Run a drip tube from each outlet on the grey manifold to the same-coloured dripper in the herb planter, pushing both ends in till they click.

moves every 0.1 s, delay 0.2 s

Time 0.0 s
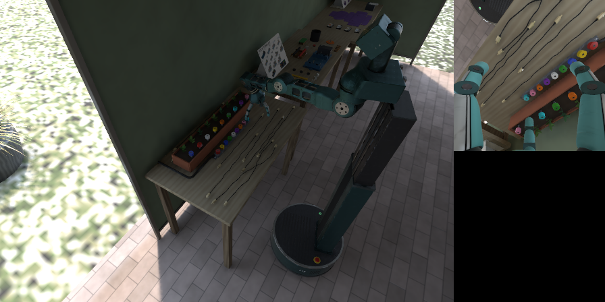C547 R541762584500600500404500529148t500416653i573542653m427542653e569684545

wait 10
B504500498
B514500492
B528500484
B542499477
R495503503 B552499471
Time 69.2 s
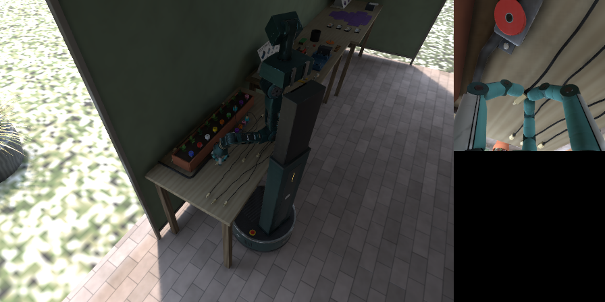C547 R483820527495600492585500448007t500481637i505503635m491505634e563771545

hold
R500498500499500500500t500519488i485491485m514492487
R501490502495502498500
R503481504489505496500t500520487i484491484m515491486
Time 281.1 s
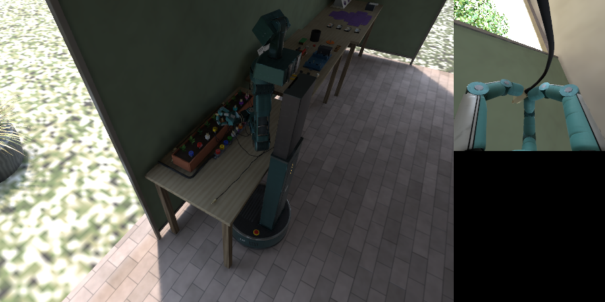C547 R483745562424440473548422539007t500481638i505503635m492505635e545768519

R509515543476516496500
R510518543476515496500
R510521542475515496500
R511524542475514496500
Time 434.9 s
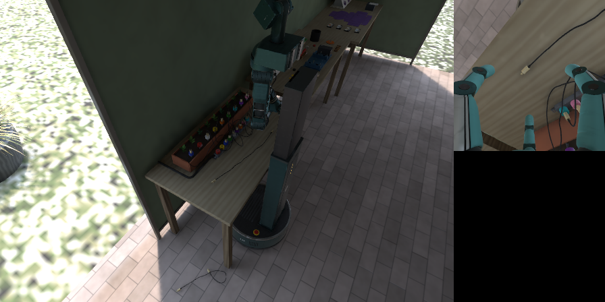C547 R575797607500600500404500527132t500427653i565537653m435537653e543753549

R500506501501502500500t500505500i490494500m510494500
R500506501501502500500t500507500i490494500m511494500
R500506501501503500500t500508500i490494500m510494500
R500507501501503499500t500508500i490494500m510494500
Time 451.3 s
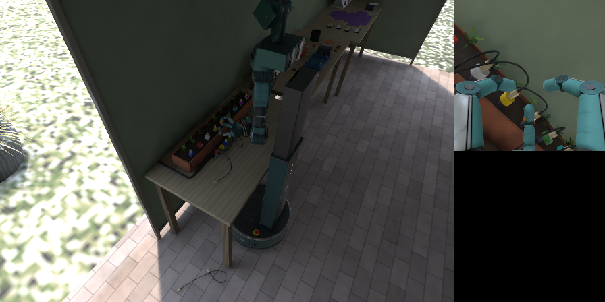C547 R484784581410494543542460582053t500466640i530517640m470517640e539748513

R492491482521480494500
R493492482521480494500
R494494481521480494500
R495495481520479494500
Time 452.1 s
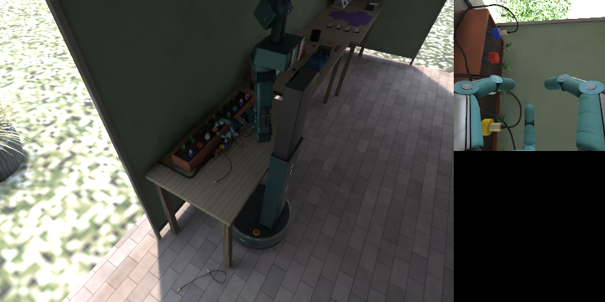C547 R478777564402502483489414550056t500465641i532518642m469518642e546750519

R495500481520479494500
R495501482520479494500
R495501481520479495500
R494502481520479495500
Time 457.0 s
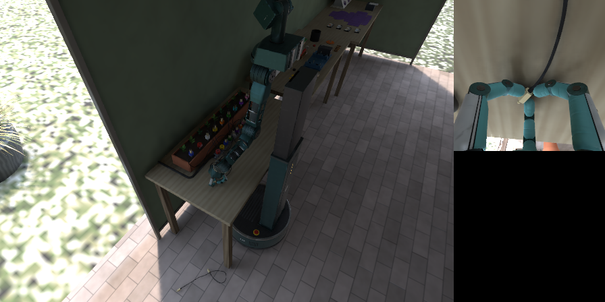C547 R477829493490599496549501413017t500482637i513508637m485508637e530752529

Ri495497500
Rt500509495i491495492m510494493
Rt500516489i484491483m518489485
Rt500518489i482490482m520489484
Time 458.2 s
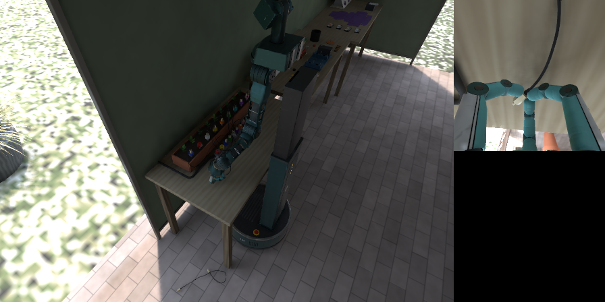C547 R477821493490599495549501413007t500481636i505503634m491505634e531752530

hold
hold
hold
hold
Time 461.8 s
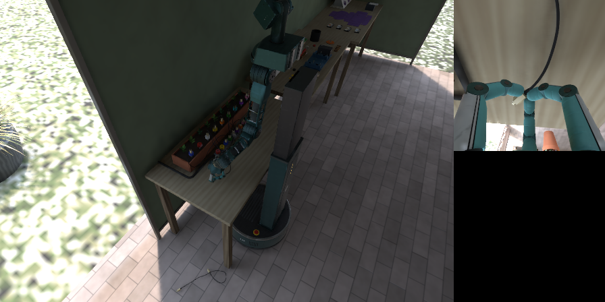C547 R477819493490599496549501413006t500481637i504502635m491505635e532752531

R511472513507485494500
R524477519509479492500t500521486i483490481m518490482
R535480523510475491500t500523484i481489478m520488479
R541483526511475491500t500525482i479488475m522487476
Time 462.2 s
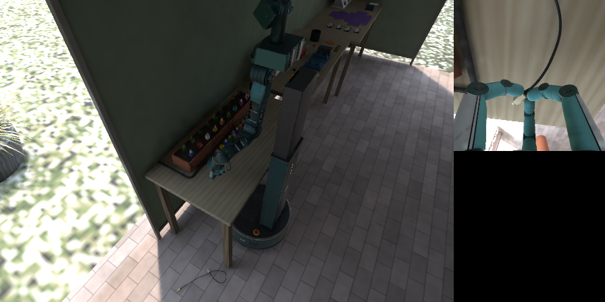C547 R478811496496600500559503419006t500481637i504502635m491505635e533753533

R543485528512475491500t500526481i478487473m523487474
R542487531513476492500
R538488534514476492500
R533488537515477493500
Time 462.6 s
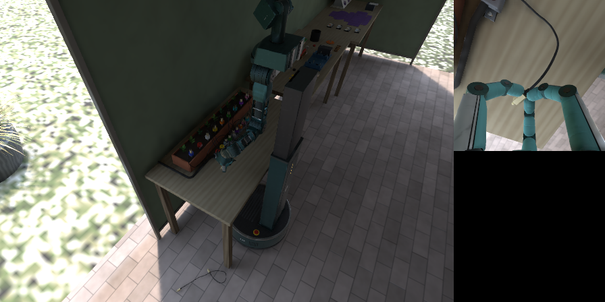C547 R495804507506599516584504446006t500481637i504502635m491505635e542753543

R527490539516477494500
R521492540517478495500
R513493540519479496500
R506494539520480498500
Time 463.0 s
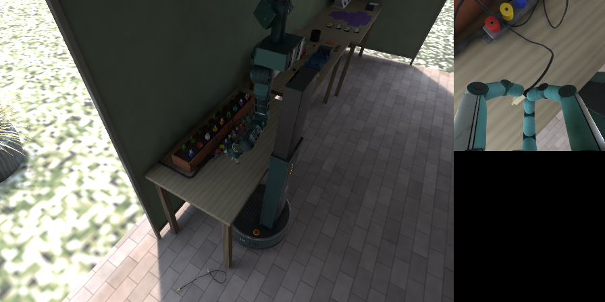C547 R509799522505592538598503479006t500481637i504502635m491505635e547752558

R499497536521481500500t500525482i479488475m522487476
R493499534521482502500t500522486i483490481m518489482
R487500531522482504500t500521487i484491482m517490483
R483502529522483505500
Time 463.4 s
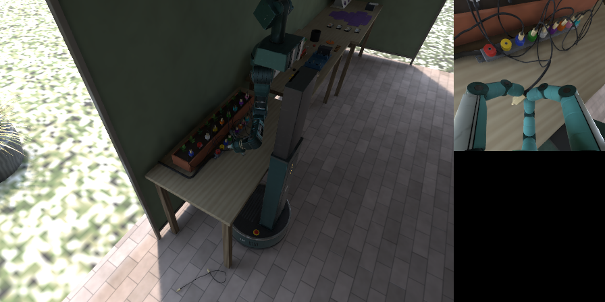C547 R512796539493577563600502509005t500481637i504502635m492505635e546749570

R480504525522483506500
R477505522522483507500t500522486i483490481m518489482
R475507519522484508500t500524483i481489477m521488478
R475509516522484508500t500522486i483490481m518489482
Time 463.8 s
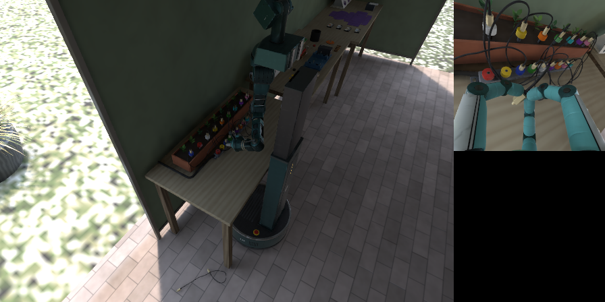C547 R505796552470553579594501534006t500481637i504502635m492505635e543747576

R475511514522484506500t500524483i481489477m521488478
R476512514522484505500t500526482i479488474m523487475
R479515514521485502500t500527480i478487472m523486473
R483518513519487499500
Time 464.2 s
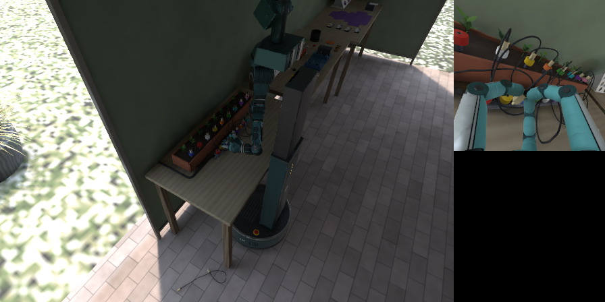C547 R494798560447521582583495555006t500481637i504502635m492505636e544747575

R490516511513492497500
R495511508507496497500
R498505505503498498500t500525482i479488475m522487476
Rt500522486i482490480m519489481
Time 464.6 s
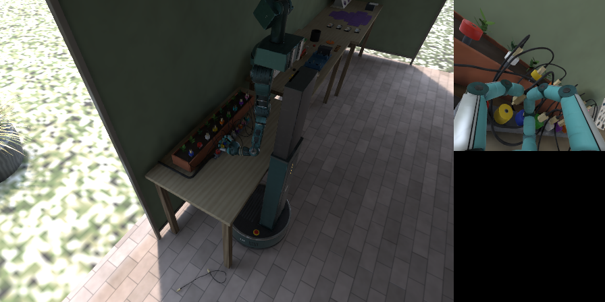C547 R486804565433500575573479565005t500481637i504502635m492505635e551748571

Rt500521487i484491482m517490483
R500500500
hold
hold
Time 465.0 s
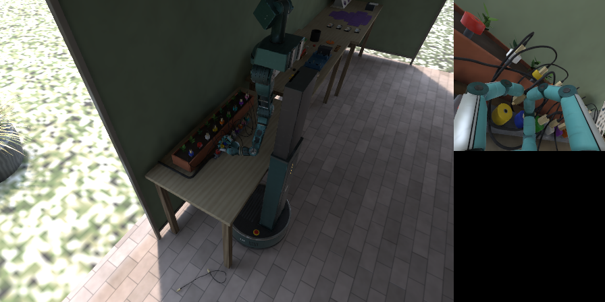C547 R486805566432499573571476566006t500481637i504502635m492505636e554748570

R501506499500500498500
R501511499500500497500
R501511499
R500508499
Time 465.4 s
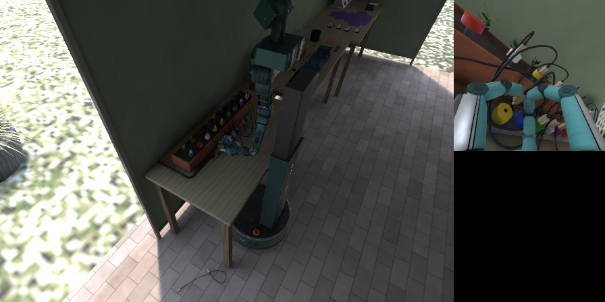C547 R486806566432500573571475566006t500481637i504502635m492505636e554748570

R500506499
R500506500
R500507500
R500509500t500522485i483490480m518489481
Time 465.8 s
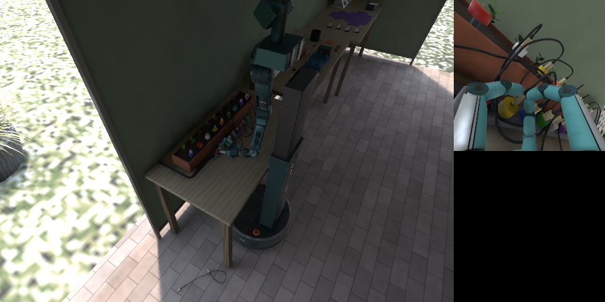C547 R486810566432501573571474566006t500481637i504502635m492505636e551749567

R500510501t500524483i480489477m521488478
R500510501t500526482i478488474m523487475
R499510501t500527480i477487472m523486473
R499508501
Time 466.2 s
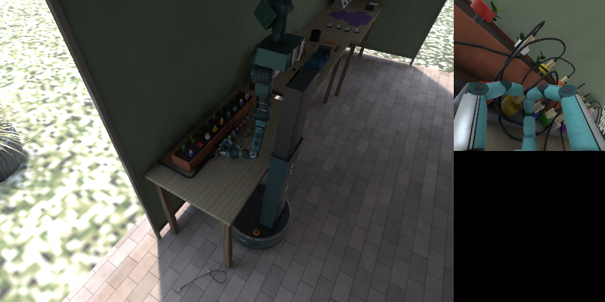C547 R486812565432500573571474566006t500481637i504502635m492505636e550750564

R500507500499500498500
R500507500
hold
hold
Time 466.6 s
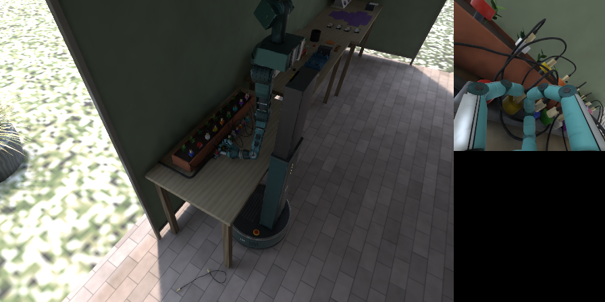C547 R486813566432500573571475566006t500481637i504502636m492505636e550750563

hold
R499504500
R499501500t500525481
Rt500522485i483490480m518490480
R500501499t500513494i496498493m507496493
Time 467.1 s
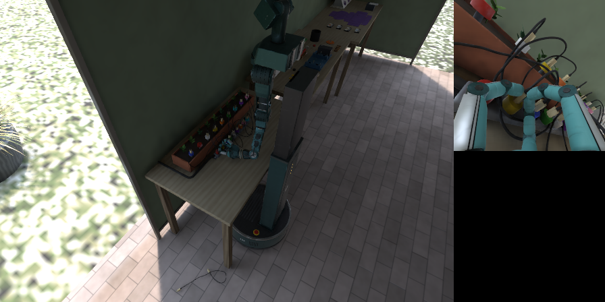C547 R486813566432501573571475566006t500481637i504502636m492505636e550750564

R502500498t500500499i512507500m492505500
R503498497t500497499i516509500m488507500
R502498497i517510500m487508500
Rt500497499i511506501m493504501
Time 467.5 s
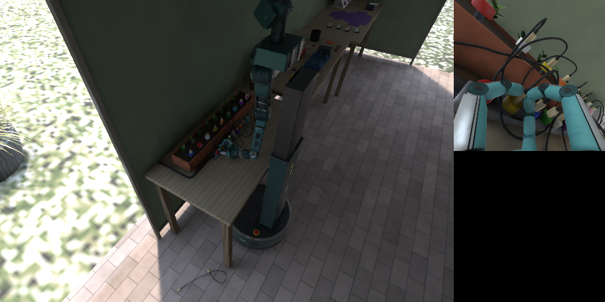C547 R486813565432502573571475566008t500480638i506504636m491505636e549750565

Rt500498499i503502501m498501501
Rt500499500i499499501
hold
R500500500t500498501i500500501m499501500
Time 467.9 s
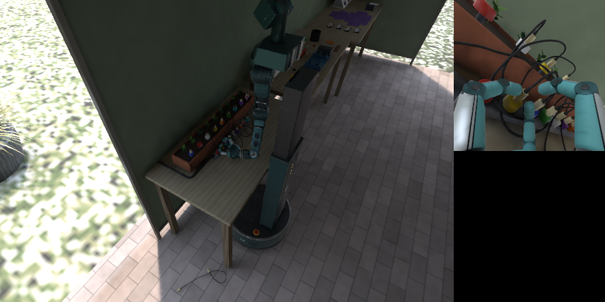C547 R487812565432502573571474566031t500477636i522513636m480512636e547750566

R503498496i501500500
R507495492t500497500i502501500m498501500
R510492489t500496500i503502500m497502500
R512490487t500498500i502501500m498501500
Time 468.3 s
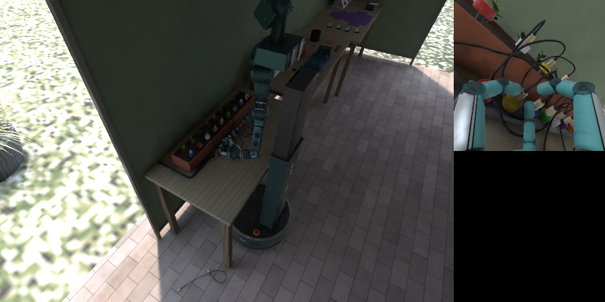C547 R487812564432502573571474566031t500476637i520512637m480512637e546750567

R515489485t500495500i505503500m495503500
R517488483t500499500i502501500m498501500
R517486479499501500500t500497500i503502500m497502500
R517484476497501499500t500499500i501500500m499500500
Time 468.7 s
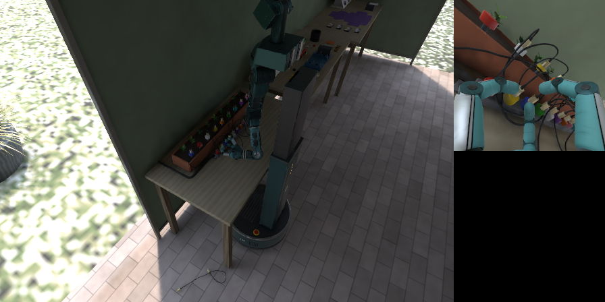C547 R492808559432502573570474566038t500472637i523513637m477513637e535750567

R515482471490501496500t500499500
R512481467482501493500t500501500i499499500m501500500
R506483466476502492500
R502487467475501491500
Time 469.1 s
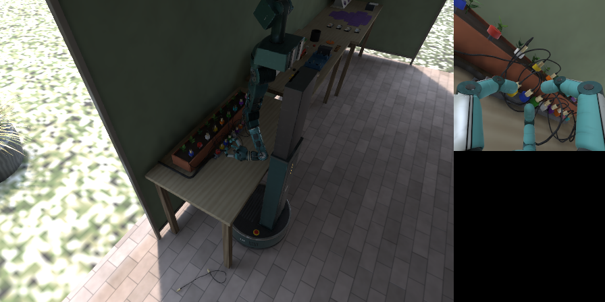C547 R499802549432509573570476568043t500470637i526515637m474515637e531750565

R498489469474501491500t500503499i496498498m504498498
R496491470474501490500t500502500i498499500m502499500
R494493470474501490500t500503499i496497498m504497498
R493494470474501491500t500501500i500500501m501500500
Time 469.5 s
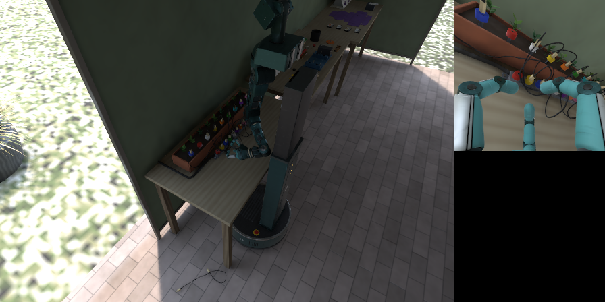C547 R501797534437543565570493571040t500471636i524514637m476514637e534749570

R492495471475500492500t500501499i497498499m503498499
R492496473478500492500t500504498i494497497m506497497
R492497476484500494500t500500501i499499499m500500501
R493497480489500497500t500500501i502501501
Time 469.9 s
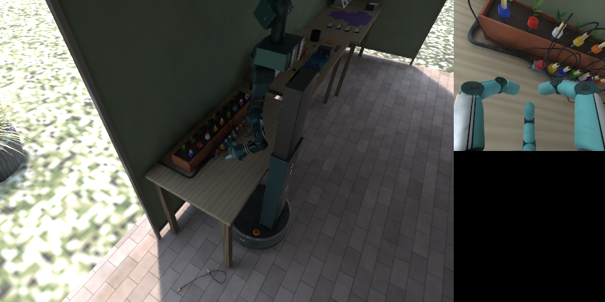C547 R498795521446572544571510570034t500474636i522512636m479512635e540747574

R496499488494500499500
hold
hold
hold
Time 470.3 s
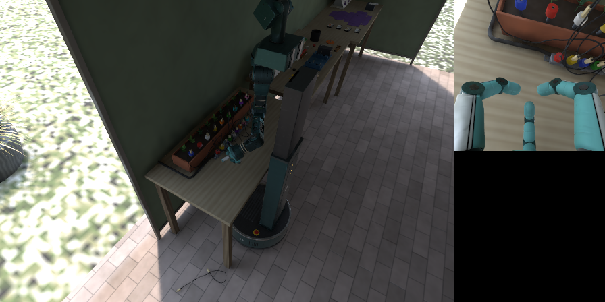C547 R495794513451582531572518567032t500475636i521512636m479512636e545748572

hold
hold
B495500500
B487500500
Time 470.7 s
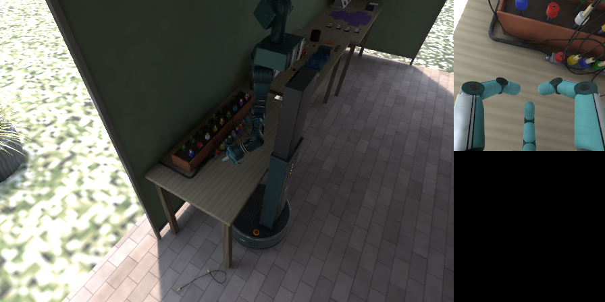C547 R495794513451582531572518567033t500475636i521512636m479512636e545748572

B477500500
B468500500
B459500500
B452500500
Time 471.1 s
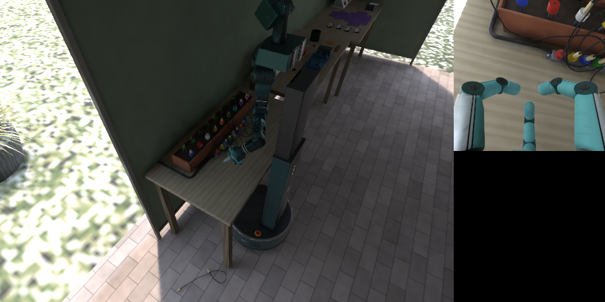C547 R499794511451582530572518567033t500475636i521512636m479512636e549748570

B445500500
B439500500
B434500500
B431500500
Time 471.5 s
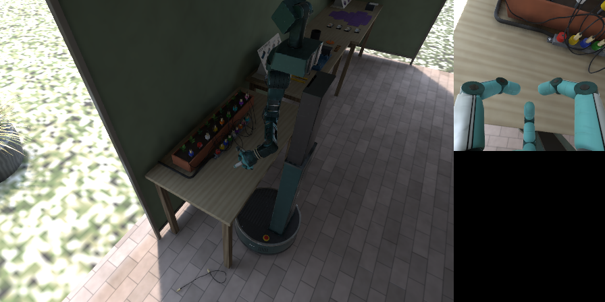C547 R516794500451582531572518567033t500475636i521512636m479512636e565748560

B429500500
B428500500
B429500500
B430500500
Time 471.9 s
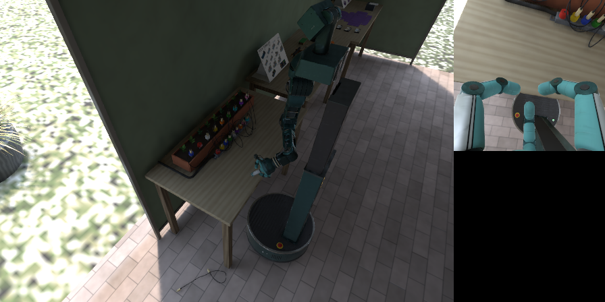C547 R540794485451582531572518567033t500475636i521512636m479512636e590748544

B433500500
B437500501
B443500501
B450500500
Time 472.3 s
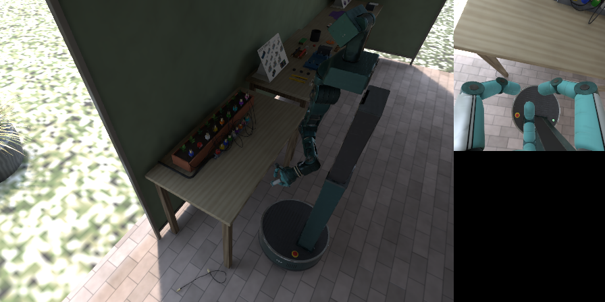C547 R565794469451582531572518567033t500475636i521512636m479512636e614748529

B457500500
R498500501500500499500 B465500500
B474500500
B483500500
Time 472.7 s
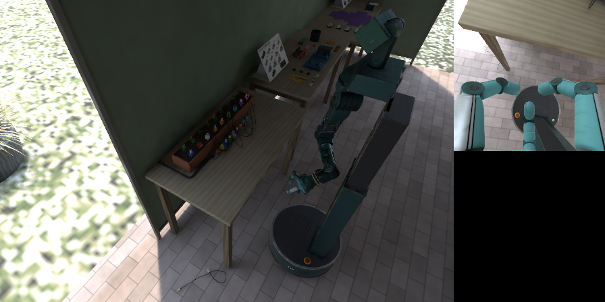C547 R584794457451581531572518567033t500475636i521512636m479512636e633748517

hold
hold
hold
B500500501
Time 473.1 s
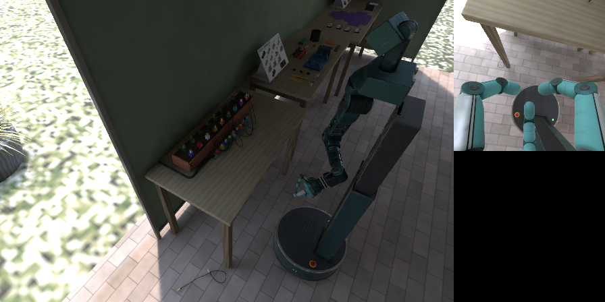C547 R591794453451582531572518567033t500475636i521512636m479512636e640748513

B500500505
B501500512
B503500520
B505500527
